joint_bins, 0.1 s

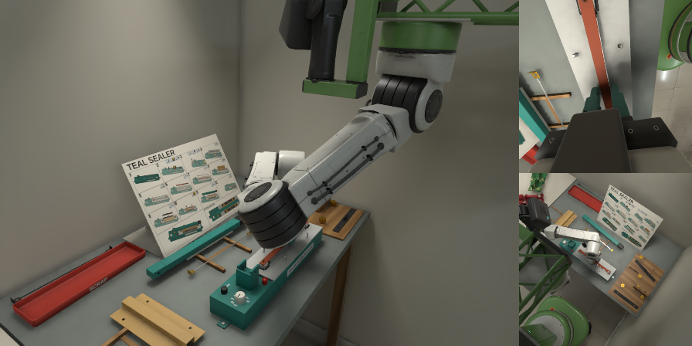R joints -73 65 115 130 -55 -89 27, 581 -2 79, 0 0 -100, -100 0 0, 24. Torso joints 482. Base. Camera 208 762 617, 49 -79 -37, -84 -54 3

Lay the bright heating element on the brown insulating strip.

128 128 127 129 127 127 127 81 128 128 128 128
